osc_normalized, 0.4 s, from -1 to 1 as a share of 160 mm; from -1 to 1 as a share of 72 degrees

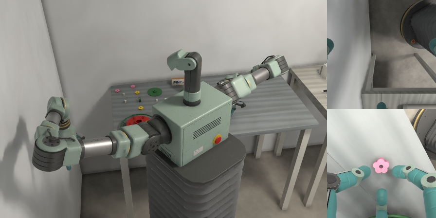R 253 -498 59, 0 0 -100, 10 100 0, 37, tips 0 -27 147, 23 13 147, -23 14 147. L 303 421 317, 0 0 -100, 0 -100 0, 142, tips 0 82 147, 71 -41 147, -71 -41 147. Base. Camera -778 765 1352, 63 -49 -61, -63 -78 -2

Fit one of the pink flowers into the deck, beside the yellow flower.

[0.000, -0.007, -0.138, 0.000, 0.000, 0.000, 0.40, 0.000, -0.012, 0.000, 0.013, 0.013, 0.000, -0.019, 0.006, 0.000, 0.000, 0.000, 0.000, 0.000, 0.000, 0.000, -1.00, 0.000, 0.000, 0.000, 0.000, 0.000, 0.000, 0.000, 0.000, 0.000, 0.000, 0.000, 0.000]
